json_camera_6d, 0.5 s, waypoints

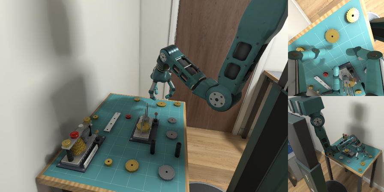R 79 2 825, -2 89 46, 30 44 -84, 59, tips 0 -38 145, 33 19 144, -33 19 144. Base. Camera 461, 3 -88 -47
{"arm": {"position": [0.079, 0.002, 0.825], "rotation": [0.952, -0.121, 0.281, 0.305, 0.442, -0.844], "gripper": 0.059, "thumb": [0.000, -0.038, 0.145], "index": [0.033, 0.019, 0.144], "middle": [-0.033, 0.019, 0.144]}, "base": [0.000, 0.000, 0.000]}

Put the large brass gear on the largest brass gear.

{"arm": {"position": [0.097, 0.029, 0.886], "rotation": [0.949, -0.124, 0.288, 0.313, 0.452, -0.835], "gripper": 0.059, "thumb": [0.000, -0.038, 0.144], "index": [0.033, 0.019, 0.144], "middle": [-0.033, 0.019, 0.144]}, "base": [0.000, 0.000, 0.000]}
